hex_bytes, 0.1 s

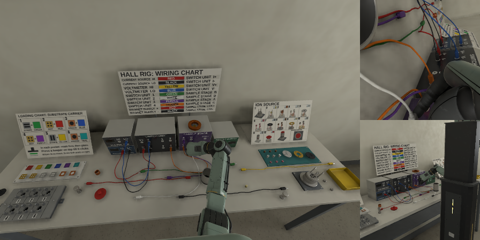R 75 786 580, -8 76 64, -100 -3 -8, 1, tips 18 41 149, 22 68 150, 8 54 75, -14 52 67. Base. Head 86 42. Camera 841, 0 67 74, 100 0 0

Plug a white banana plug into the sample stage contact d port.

7E97FB814800800800FFF800800800800800800800800800800800800800800800800800
